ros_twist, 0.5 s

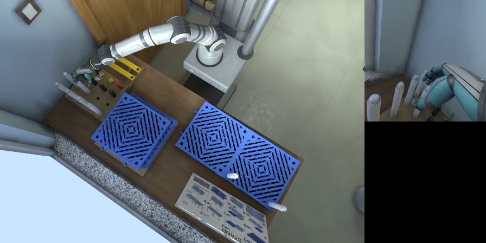R 587 -389 241, 49 1 -87, 33 -93 18, 45, tips 13 11 104, 18 68 105, 3 68 105. Base. Camera 677 234 1264, -18 -13 -98, -55 83 -1

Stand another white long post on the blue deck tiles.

twist: {linear: {x: 0.005, y: -0.105, z: -0.094}, angular: {x: 0.03, y: -0.06, z: -0.24}}
gripper: {position: 0.045}
thumb: {thumb_x: 0.000, thumb_y: 0.000, thumb_z: 0.000}
index: {index_x: 0.000, index_y: 0.000, index_z: 0.000}
middle: {middle_x: 0.000, middle_y: 0.000, middle_z: 0.000}
cmd_vel: {linear: {x: 0.000, y: 0.000}, angular: {z: 0.000}}
